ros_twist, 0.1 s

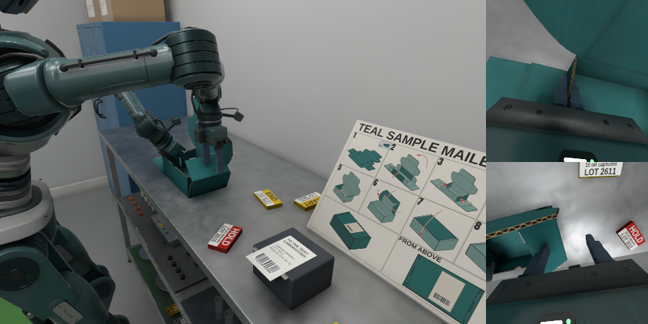R 457 -156 116, 1 -2 -100, 0 -100 2, 70. L 493 103 26, 66 0 -75, 1 -100 1, 3. Base. Camera 78 -884 474, 51 76 -40, 83 -56 -1

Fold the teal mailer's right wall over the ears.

right_twist: {linear: {x: -0.003, y: 0.144, z: -0.057}, angular: {x: 0.01, y: 0.03, z: 0.03}}
right_gripper: {position: 0.070}
left_twist: {linear: {x: 0.000, y: 0.000, z: 0.000}, angular: {x: 0.00, y: 0.00, z: 0.00}}
left_gripper: {position: 0.005}
cmd_vel: {linear: {x: 0.000, y: 0.000}, angular: {z: 0.00}}
